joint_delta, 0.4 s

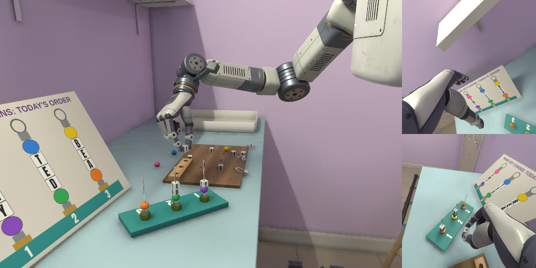R joints 29 41 -33 99 79 -73 -17, 483 -152 136, -28 20 -94, 58 81 0, 4, tips 15 32 124, 16 57 125, 7 45 64, -10 43 57, -22 41 52. L joints 101 10 -71 77 62 -97 61, 625 -19 495, 0 0 -100, -100 0 0, 96, tips 15 12 123, 21 -106 124, 4 -106 125, -13 -107 122, -28 -104 102. Torso joints 790. Camera 281 565 364, 21 -94 -26, -98 -21 -2

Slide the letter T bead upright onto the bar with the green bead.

R508425451575342529720496t501506499i501495498m500500501r500500501l501500501
